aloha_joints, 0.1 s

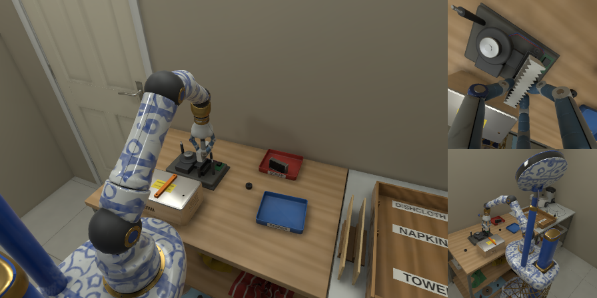R joints 3 43 16 84 -9 53 105, 594 91 144, 1 7 -100, -1 -100 -7, 21, tips 0 -24 147, 11 11 143, -12 11 144. Torso joints 590. Base. Camera -167 -409 828, 71 37 -60, 43 -90 -5
[0.050, 0.751, 0.286, 1.469, -0.162, 0.924, 1.834, 0.15, 0.000, -0.024, 0.147, 0.011, 0.011, 0.143, -0.012, 0.011, 0.144, 0.590, 0.000, 0.000, 0.000]

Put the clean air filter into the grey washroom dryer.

[0.063, 0.801, 0.306, 1.488, -0.200, 0.856, 1.860, 0.04, 0.000, -0.010, 0.141, 0.007, 0.004, 0.140, -0.006, 0.003, 0.140, 0.591, 0.000, 0.000, 0.000]
